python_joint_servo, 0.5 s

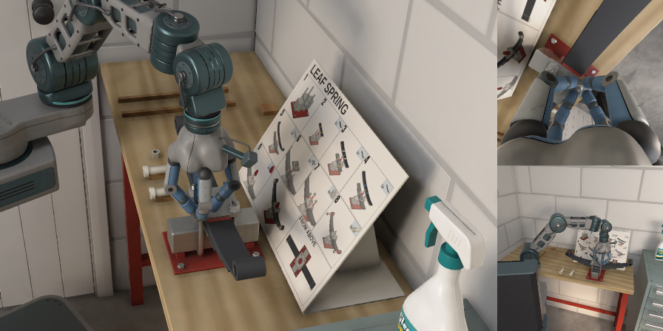R joints 5 84 34 69 -1 77 122, 236 -478 130, 0 0 -100, -86 51 0, 18, tips 0 -20 157, 19 0 157, 0 18 157, -20 0 158. Torso joints 571. Base. Camera -388 -1307 913, 55 62 -56, 77 -64 5
arm.servo_j([0.092, 1.458, 0.593, 1.200, -0.009, 1.352, 2.136])
arm.gripper.move(0.018)
arm.move_thumb(0.000, -0.020, 0.157)
arm.move_index(0.019, 0.000, 0.157)
arm.move_middle(0.000, 0.018, 0.157)
arm.move_ring(-0.020, 0.000, 0.158)
torso.move(0.571)
base.move(0.000, 0.000, 0.000)

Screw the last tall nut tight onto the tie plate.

arm.servo_j([-0.093, 1.627, 0.370, 1.373, -0.003, 1.272, 2.008])
arm.gripper.move(0.028)
arm.move_thumb(0.000, -0.024, 0.157)
arm.move_index(0.024, 0.000, 0.157)
arm.move_middle(0.000, 0.024, 0.157)
arm.move_ring(-0.024, 0.000, 0.157)
